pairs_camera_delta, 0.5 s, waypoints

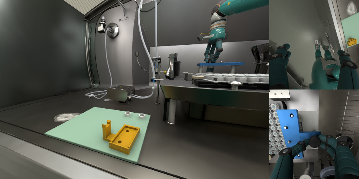R 418 -159 485, -1 98 21, 27 -20 94, 22, tips 0 -19 145, 12 20 146, -12 19 146. L -338 -149 -54, 0 98 21, 71 -15 69, 126, tips 0 75 145, 12 -74 147, -12 -74 147. Base. Head -45 12. Camera 1092, 0 -98 -21

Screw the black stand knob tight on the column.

R: position x=-1 y=-1 z=+1 rotation rx=-0.1 ry=+62.7 rz=+12.1 grip=-16 thumb thumb_x=+0 thumb_y=+26 thumb_z=-14 index index_x=+0 index_y=-21 index_z=-8 middle middle_x=+0 middle_y=-22 middle_z=-9 | L: position x=+0 y=+0 z=+0 | base forward=+0 left=+0 turn_left=+0.0
